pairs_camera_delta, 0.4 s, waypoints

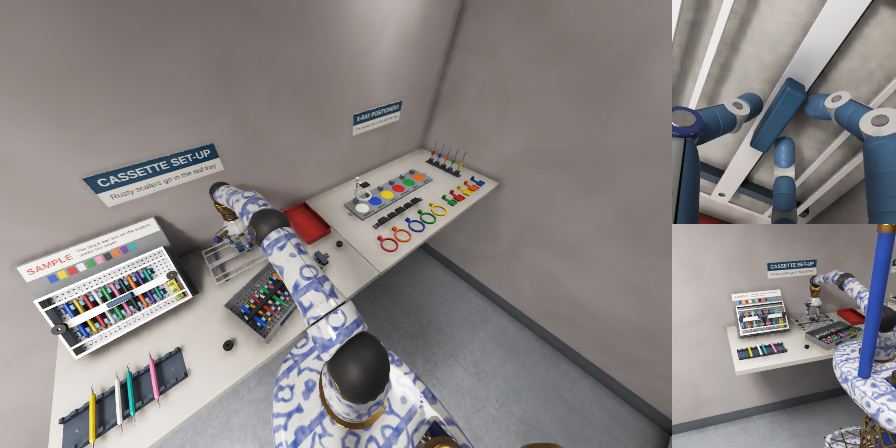R -371 85 910, 3 75 66, -61 -51 61, 36, tips 0 -27 147, 22 13 147, -22 13 146. Base. Camera 733, 0 -71 -71

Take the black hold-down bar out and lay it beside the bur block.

position x=+4 y=-26 z=-31 rotation rx=+0.0 ry=-0.3 rz=-0.4 grip=+1 thumb thumb_x=+0 thumb_y=+0 thumb_z=+0 index index_x=+1 index_y=+0 index_z=+0 middle middle_x=-1 middle_y=+0 middle_z=+0 | base forward=+0 left=+0 turn_left=+0.0
